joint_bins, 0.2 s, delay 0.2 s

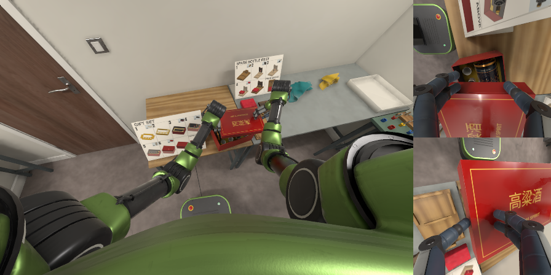R joints 24 28 81 -14 -102 -118, 583 -412 1010, -1 42 -91, -2 91 42, 40, tips 0 -29 145, 12 28 146, -12 28 147. L joints -38 26 80 -18 -69 -145, 579 -140 998, 0 -10 -100, 99 -10 1, 76, tips 0 47 145, 12 -47 147, -12 -45 147. Torso joints 740. Base. Camera 100 -11 1727, 47 -6 -88, -13 -99 0

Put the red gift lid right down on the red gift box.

125 129 118 129 138 126 50 128 128 128 128 128 128 128 128 128 127 123 127 121 131 140 159 128 128 128 128 128 128 128 128 128 128 128 128 128
